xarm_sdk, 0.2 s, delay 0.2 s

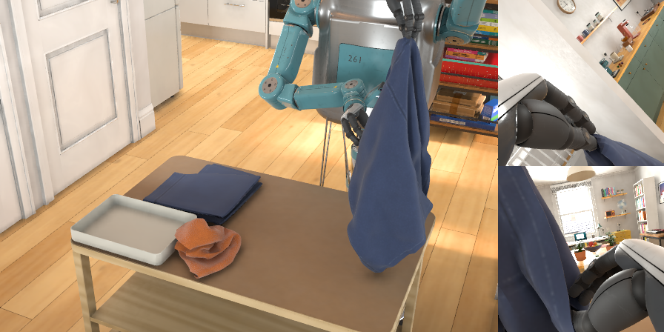R 504 114 1095, 54 69 -48, 84 -43 33, 18, tips 15 30 124, 21 63 126, 4 63 125. L 555 191 1408, 28 33 -90, -58 -69 -43, 0, tips 14 -44 125, 22 -58 126, 4 -54 126. Base. Camera 2005 471 1829, -80 -37 -47, -42 91 0
right.set_servo_cartesian([504.3, 114.2, 1094.6, 145.6, -54.3, 92.0])
right.set_gripper_position(160)
right.move_thumb(15.3, 30.3, 124.4)
right.move_index(21.2, 63.3, 125.6)
right.move_middle(4.4, 63.4, 125.1)
left.set_servo_cartesian([554.7, 191.3, 1408.3, -154.6, -0.2, -39.9])
left.set_gripper_position(0)
left.move_thumb(14.4, -43.7, 125.4)
left.move_index(21.7, -57.7, 126.0)
left.move_middle(3.8, -54.5, 126.0)
base.move(0.0, 0.0, 0.0)

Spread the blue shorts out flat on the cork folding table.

right.set_servo_cartesian([507.0, 118.1, 1095.4, 146.8, -54.5, 91.6])
right.set_gripper_position(156)
right.move_thumb(15.4, 30.3, 124.8)
right.move_index(21.2, 63.8, 125.3)
right.move_middle(4.4, 63.3, 125.0)
left.set_servo_cartesian([554.1, 191.0, 1409.2, -154.5, -0.2, -40.0])
left.move_thumb(16.2, -61.0, 119.5)
left.move_index(20.6, -47.5, 122.5)
left.move_middle(4.4, -48.2, 123.0)
base.move(0.1, 0.0, 0.0)
